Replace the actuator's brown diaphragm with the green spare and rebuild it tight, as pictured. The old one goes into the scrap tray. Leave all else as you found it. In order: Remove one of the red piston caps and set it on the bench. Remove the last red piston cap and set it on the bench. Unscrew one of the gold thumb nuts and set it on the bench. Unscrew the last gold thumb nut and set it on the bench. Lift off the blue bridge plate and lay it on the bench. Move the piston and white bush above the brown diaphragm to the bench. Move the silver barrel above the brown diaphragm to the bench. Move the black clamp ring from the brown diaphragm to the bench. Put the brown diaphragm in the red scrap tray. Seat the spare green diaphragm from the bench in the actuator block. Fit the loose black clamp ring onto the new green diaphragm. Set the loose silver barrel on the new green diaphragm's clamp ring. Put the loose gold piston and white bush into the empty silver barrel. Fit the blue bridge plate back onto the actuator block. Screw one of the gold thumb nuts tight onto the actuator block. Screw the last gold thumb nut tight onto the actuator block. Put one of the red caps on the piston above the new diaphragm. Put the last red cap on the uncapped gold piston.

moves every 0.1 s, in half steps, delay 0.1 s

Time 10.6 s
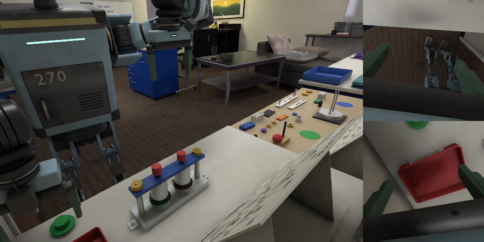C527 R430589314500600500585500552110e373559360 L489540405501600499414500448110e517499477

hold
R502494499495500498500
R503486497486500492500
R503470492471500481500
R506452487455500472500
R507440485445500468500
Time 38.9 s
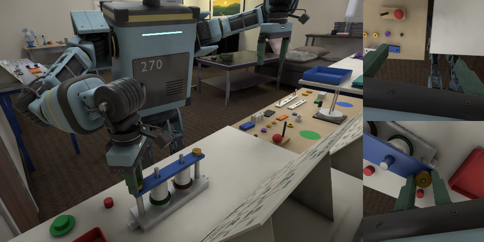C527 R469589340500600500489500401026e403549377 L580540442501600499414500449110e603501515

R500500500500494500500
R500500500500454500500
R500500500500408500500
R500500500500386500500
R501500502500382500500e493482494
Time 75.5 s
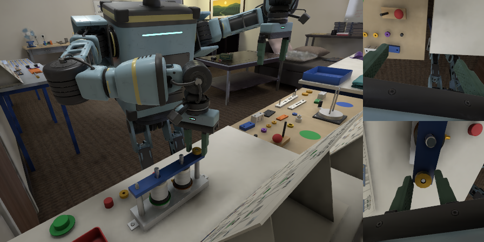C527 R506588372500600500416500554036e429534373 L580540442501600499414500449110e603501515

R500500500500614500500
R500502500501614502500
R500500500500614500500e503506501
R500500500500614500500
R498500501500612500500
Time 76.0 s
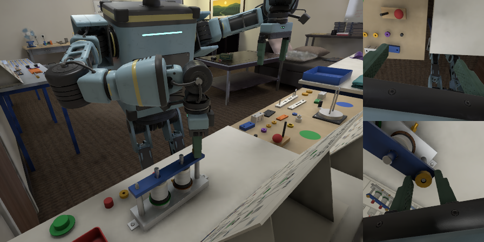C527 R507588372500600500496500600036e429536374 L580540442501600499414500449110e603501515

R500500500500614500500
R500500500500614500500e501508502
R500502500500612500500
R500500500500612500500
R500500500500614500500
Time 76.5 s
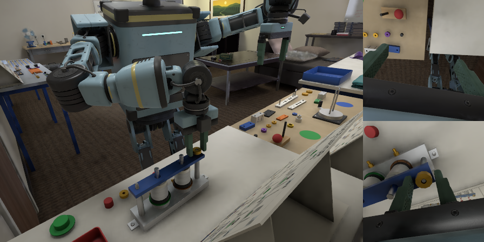C527 R506588372500600500591500542036e429539375 L580540442501600499414500449110e603501515

R500500500500614500500e501510502
R500500500500614500500
R500500500500606500500
R500500500500566500500
hold
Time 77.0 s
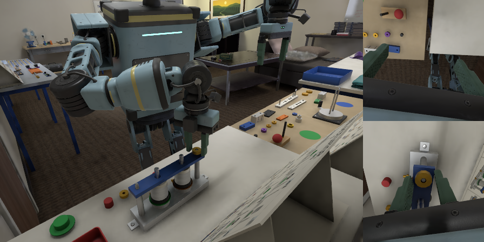C527 R506588372500600500581500442036e429542376 L580540442501600499414500449110e603501515

hold
R500500500500500500500
hold
hold
R500500500500500500464
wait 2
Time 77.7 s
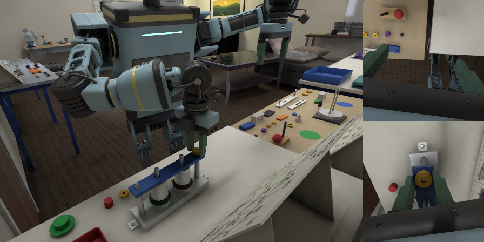C527 R506588371500600500575500434026e429543376 L580540442501600499414500449110e603501515

hold
R501500502500492500500
R501500502500450500500
R501500502500408500500e496482495
R501500502500388500500
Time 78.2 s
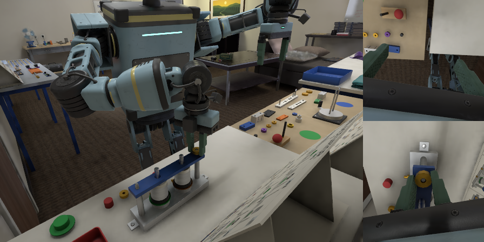C527 R506588371500600500589500455025e430543376 L580540442501600499414500449110e603501515

R501500502500384500500
R501500502500384500500
R499500503500384500500
R499500503502384499500e496484495
R498500501500384500500
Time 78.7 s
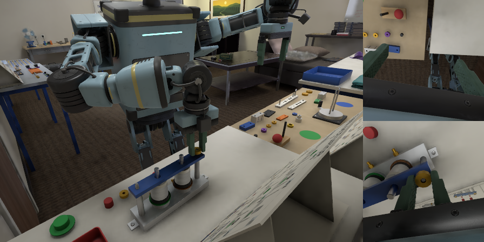C527 R507588371500600499581500558025e429539375 L580540442501600499414500449110e603501515

R498500501500384500500
R498500501500384500500
R498500501500384500500e499486498
R498500501500384500500
R498500501500384500500
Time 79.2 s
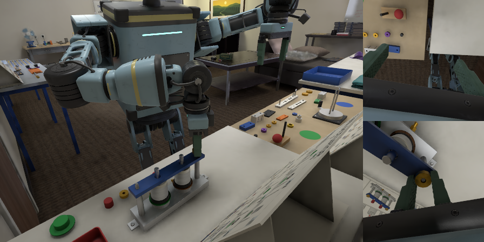C527 R507588372501600500486500599025e429535374 L580540442501600499414500449110e603501515

R497500499500384500500
R497500499498384501500e501486497
R497500499498384501500
R499500498500384500500
R499500498500384500500
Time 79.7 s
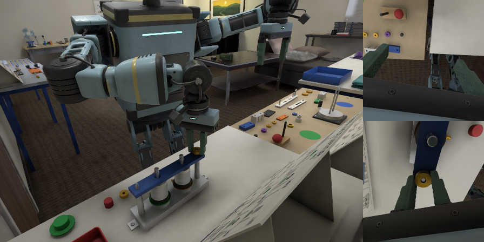C527 R506588372500600500405500532025e429532373 L580540443501600499414500449110e603501515

R499500498499384498500e499488498
R499500498499384498500
R499500498499384498500
R499498498499384498500
R500496500500384500500
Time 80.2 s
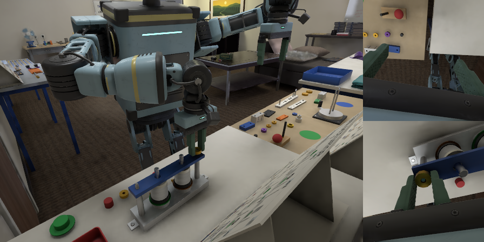C527 R506588372500600500428500431025e429531373 L580540443501600499414500449110e603501515

R502494499498392501500e503486497
R502496499500432500500
R500500500500476500500
R500498500
hold
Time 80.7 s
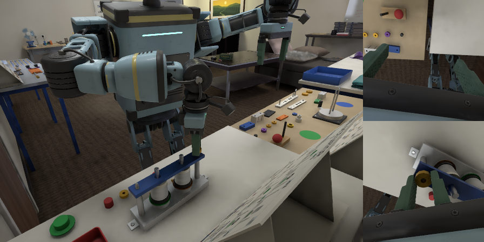C527 R506587371500600500483500401025e429529373 L580540442501600499414500449110e603501515

hold
R500490500
R501480502500504500500
R501474504500520500500
R503474507500538500500
R511484524500554500500
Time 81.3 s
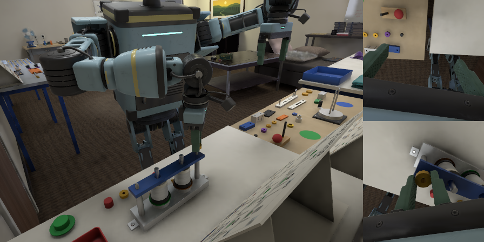C527 R506584372500600500480500402025e429527373 L580540442501600499414500449110e603501515

R519498540500564500500
R523514549500574500500e524508508
R526526550500582500500e527514509
R523538549500584500500e528524511
R522548545502586499500e526532512
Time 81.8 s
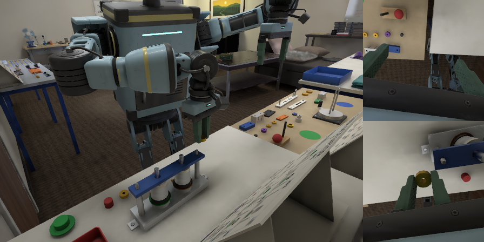C527 R511584382500600499423500436025e434529374 L580540443501600499414500449110e603501515

R519548540502586499500
R518550540500586500500
R518552540500586500500
R519552540500586500500
R519550538500586500500
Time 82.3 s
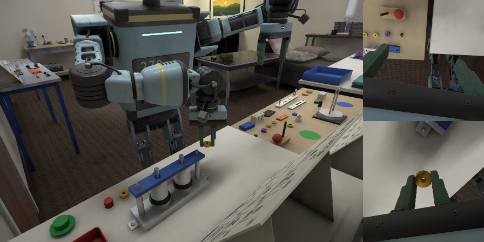C527 R517598394500600500401500511025e441538378 L580540442501600499414500449110e603501515

R518548536500582500500
R513540529500566500500e519528516
R508532521500548500500
R504530511500530500500
R502532506500516500500
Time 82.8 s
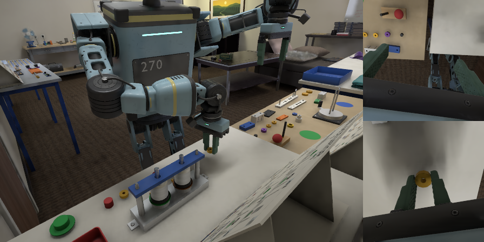C527 R521610402500600500429500570025e446548383 L580540442501600499414500449110e603501515

R501530502500508500500
R500522500
R500512500
hold
hold
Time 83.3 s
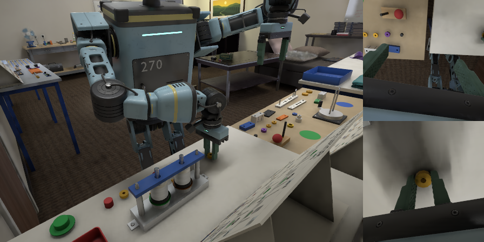C527 R521616403500600500435500576025e446551384 L580540443501600499414500449110e603501515

hold
R499502498500500500520
R499500498
hold
hold
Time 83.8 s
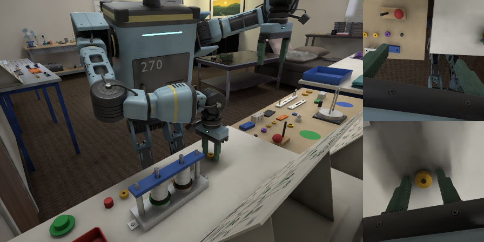C527 R521616403500600500435500576043e446551384 L580541442500600499414500449110e603501515

R500498500
hold
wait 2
R499486498
R496468495500500500511
R487446482
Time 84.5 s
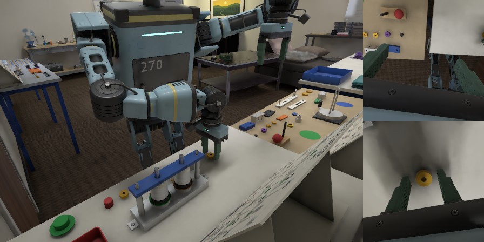C527 R521614402500600500435501576045e446551384 L580540442501600499414500449110e603501515

R476432464
R463424448
R456422440
R454420434e448450471
R453422432e450450474
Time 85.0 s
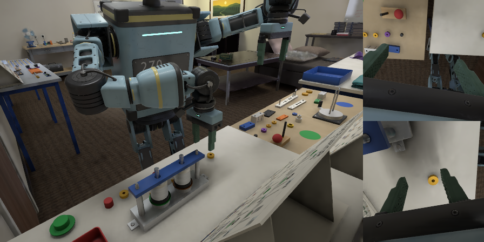C527 R512594390501600500435501576056e437542377 L580540442501600499414500449110e603501515

R449436427e445460480
R444452421
R441470413
R439488414
R445508423
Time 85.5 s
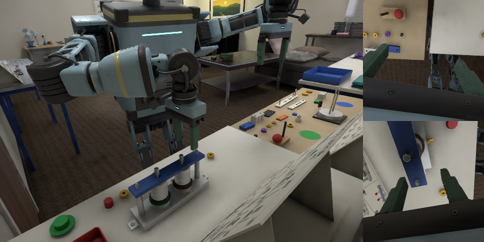C527 R497581369500600500435500576056e421532372 L580540443501600499414500449110e603501515

R454524436
R468530456
R481524473
R493514488
R499504496
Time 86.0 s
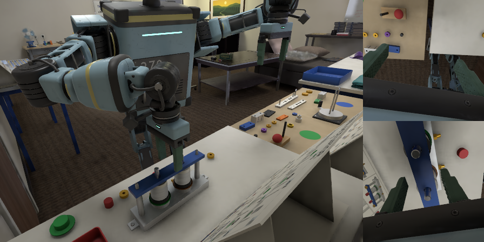C527 R488586356500600500435500576056e412533372 L580540442501600499414500449110e603501515

hold
R500500500
R500502500
R500512500
R500524500500498500500
R500526500
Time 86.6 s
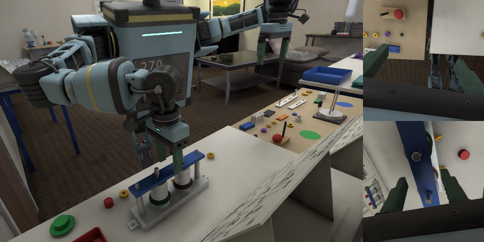C527 R488588356500600500435500576056e412534372 L580540442501600499414500449110e603501515

R500522500
R500512500
hold
hold
R500500500500500500460
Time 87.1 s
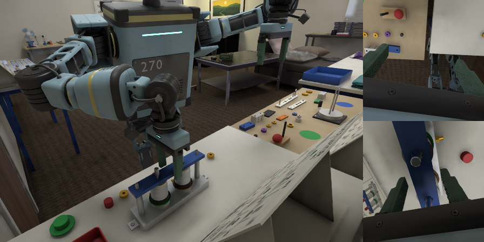C527 R488592355500600500434500575056e412536373 L580540442501600499414500449110e603501515

R500500500500500500460
R500500500500500500460
R500500500500500500464
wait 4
R500488500e501488497
R501476502
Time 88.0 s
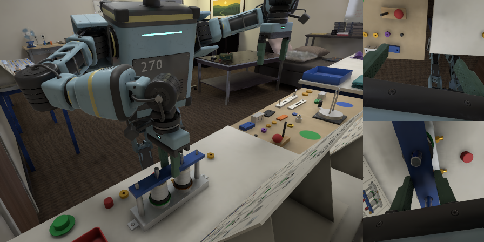C527 R488592355500600500434500575035e412536373 L580540442501600499414500449110e603501515

R502466499
R500464500
R500460500
R501460502
R506470515
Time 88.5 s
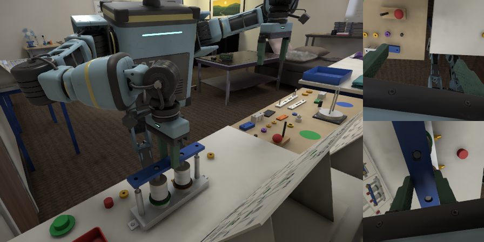C527 R488584356500600500434500575035e412532372 L580540442501600499414500449110e603501515

R510482532
R520492559
R528500579
R529516583
R525530578e525514503
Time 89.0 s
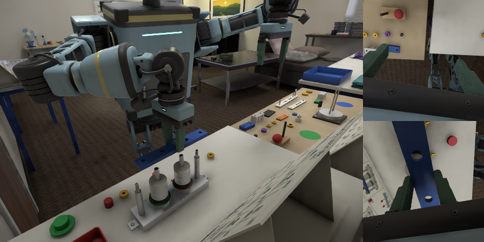C527 R492579367500600499434501575035e415531372 L580540442501600499414500449110e603501515

R528546584
R532556595
R534564600
R535564602
R534564600
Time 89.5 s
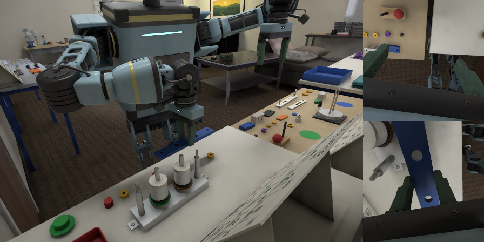C527 R500593392500600500434500575035e425539374 L580540442501600499414500449110e603501515

R533564599
R530556589
R524548574
R515542546
R507540519
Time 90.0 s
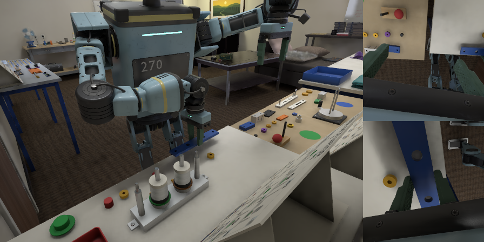C527 R509609417500600500434500575035e439551382 L580540443501600499414500449110e603501515

R502532506e502510506
R500524500
R500512500
R498504501
hold
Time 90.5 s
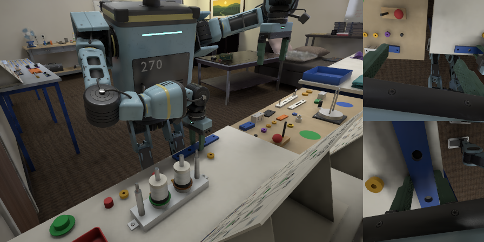C527 R510616419500600500434501575035e441555384 L580540442501600499414500449110e603501515

hold
R498502501501500502521
R498500501
hold
hold
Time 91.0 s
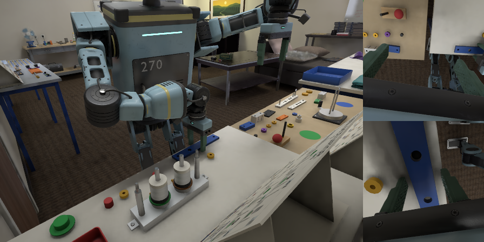C527 R509616419500600500434500575056e441555384 L580541442501600499414500449110e603501515

hold
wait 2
R500482496
R498464488500500500476
R492446467
R484436442
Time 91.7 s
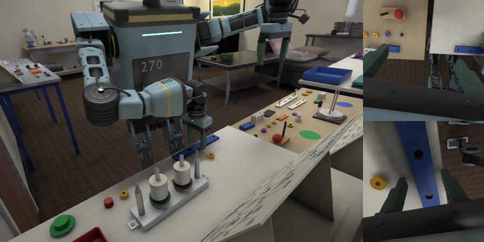C527 R509612418500600500434500575052e441553383 L580540443501600499414500449110e603501515

R482430419
R478428410
R477428406
R476428404
R475434400500500500500
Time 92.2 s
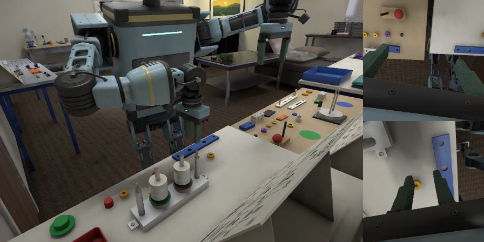C527 R504593397500600500434500575032e430541375 L580540442501600499414500449110e603501515

R475444396
R475462394e466466489
R476478398e472474494
R481490422
R487496449
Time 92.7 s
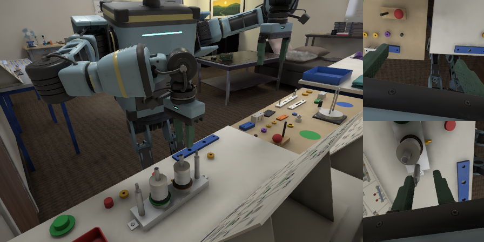C527 R497581369500600500434499575032e420531372 L580540442501600499414500449110e603501515

R493502477
hold
hold
R500500500
R500502500
R500510500
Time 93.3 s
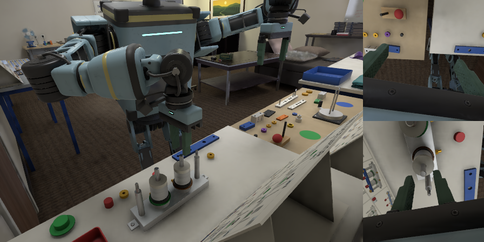C527 R495580362500600500434500575032e419531372 L580540442501600499414500449110e603501515

R500522500499500498500
R502532499
R500538500
R500534500
R499522498
